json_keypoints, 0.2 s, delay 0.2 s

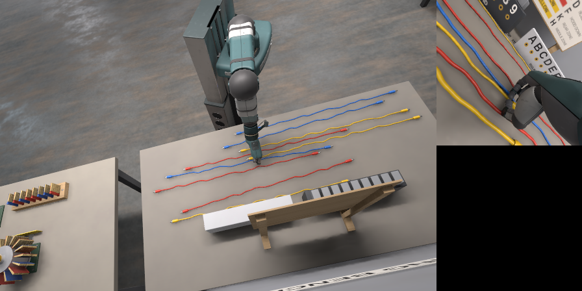R 189 -340 816, -12 -8 -99, 51 -86 1, 0, tips 18 40 106, 19 56 106, 7 43 65. Base. Camera 380 -789 2004, -30 35 -89, 93 33 -18
{"arm": {"points": [203.8, -330.2, 935.0, 184.3, -330.9, 816.2, 194.4, -348.1, 816.3], "thumb": [17.8, 40.2, 105.7], "index": [19.1, 56.1, 105.6], "middle": [6.7, 43.5, 64.5]}, "base": [0.0, 0.0, 0.000]}

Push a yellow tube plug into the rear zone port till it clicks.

{"arm": {"points": [204.0, -333.2, 954.2, 180.9, -334.3, 836.0, 191.5, -351.2, 835.8], "thumb": [19.2, 51.8, 98.9], "index": [20.8, 46.0, 101.3], "middle": [6.7, 45.0, 62.5]}, "base": [0.1, 0.0, 0.000]}
